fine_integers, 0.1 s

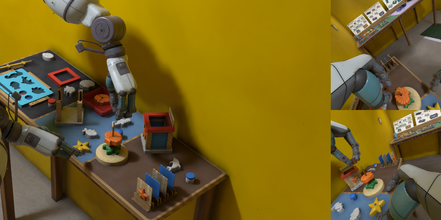R 497 108 46, 73 34 -60, 43 -90 1, 45, tips 22 13 153, 21 102 155, 9 55 93. L 649 85 171, 0 0 -100, -25 97 0, 11, tips 22 -40 153, 34 -72 155, 9 -71 154. Base. Camera 205 -1217 1166, 34 74 -58, 93 -35 10
49660,10754,4596,-25820,-5891,-12991,4501,2179,1307,15311,2112,10230,15497,875,5467,9267,64931,8477,17096,-3977,31144,0,1084,2161,-4020,15281,3355,-7170,15465,920,-7118,15433,0,0,0

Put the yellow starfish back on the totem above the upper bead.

50800,11142,3696,-25710,-6102,-12937,3875,2079,1907,15311,2112,9830,15497,876,5469,9281,63779,8113,16896,-3976,31142,-1,0,2216,-4917,15059,3294,-6581,15272,833,-6837,15242,-3,2,0
